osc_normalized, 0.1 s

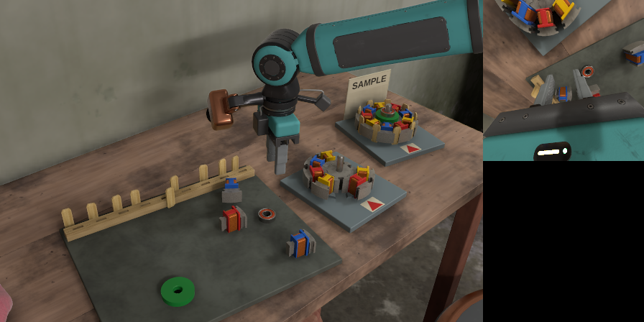R 556 -382 101, 0 0 -100, -2 100 0, 37. Camera 855 439 710, -22 -79 -57, -96 26 0

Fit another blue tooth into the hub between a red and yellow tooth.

[0.104, -0.023, -0.022, 0.001, 0.000, -0.048, 0.33]
